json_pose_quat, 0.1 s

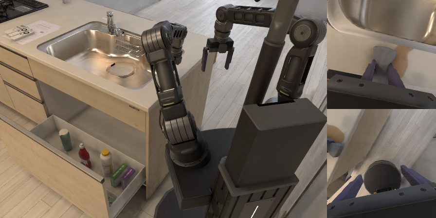R 421 -81 986, 0 0 -100, 0 -100 0, 110. L 549 114 874, 10 10 -99, 70 -71 0, 32. Camera -565 432 1641, 73 -20 -65, -22 -97 4
{"right": {"position": [0.421, -0.081, 0.986], "rotation": [0.001, -1.000, -0.001, 0.001], "gripper": 0.110}, "left": {"position": [0.549, 0.114, 0.874], "rotation": [0.027, -0.923, -0.379, -0.066], "gripper": 0.032}}

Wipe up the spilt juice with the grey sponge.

{"left": {"position": [0.550, 0.113, 0.872], "rotation": [0.027, -0.922, -0.380, -0.066], "gripper": 0.029}}
